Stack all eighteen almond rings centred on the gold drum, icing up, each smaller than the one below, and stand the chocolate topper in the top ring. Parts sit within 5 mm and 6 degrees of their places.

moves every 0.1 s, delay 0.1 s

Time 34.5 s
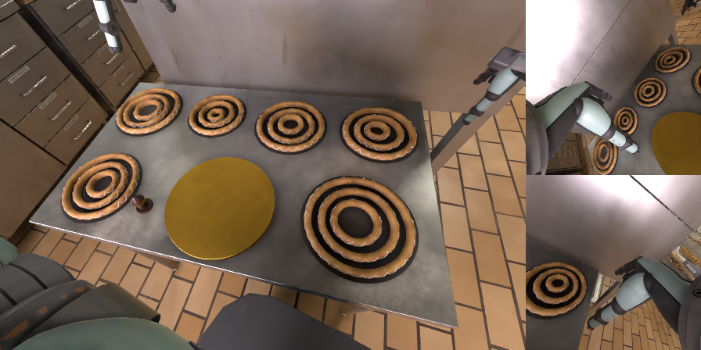C557 R586577332483597518552493585061t513489603i513589604m505537562e612570245 L463530326500600500456500410060t513511603i513412604m505464562e387519289 E527545

R500502495497502503500
R500500498
hold
hold
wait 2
R500497498
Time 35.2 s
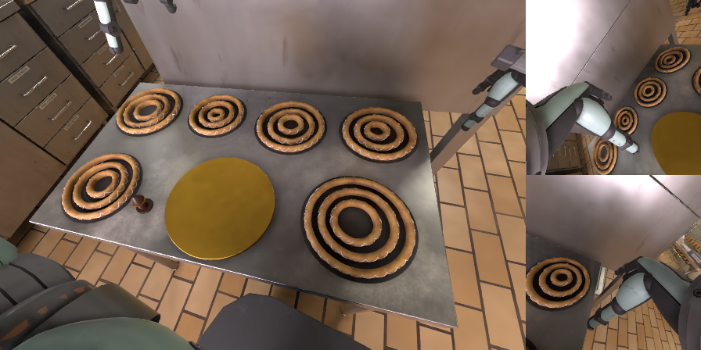C557 R585579331479597515555499584061t513489603i513589604m505537562e611571245 L463530326500600500456500410060t513511603i513412604m505464562e387519289 E527545

hold
R500497498
hold
hold
hold
L499498500
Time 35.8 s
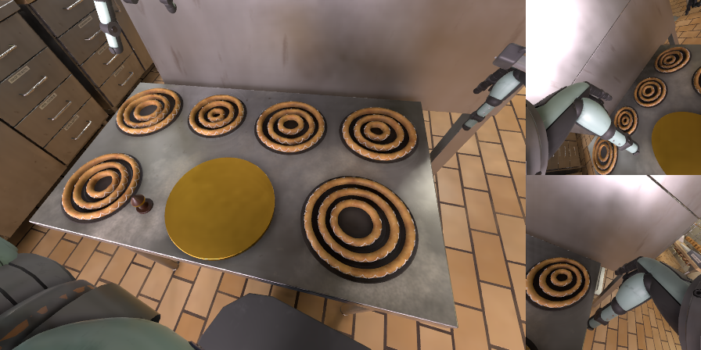C557 R585578331479597515555499584061t513489603i513589604m505537562e611570245 L463530326500600500456500410060t513511603i513412604m505464562e387519289 E527545

L494498503501497499500
L487499507501494498500
L479500512501491497500
L471502517501488495500e488516492
L465506520501486493500e486524492
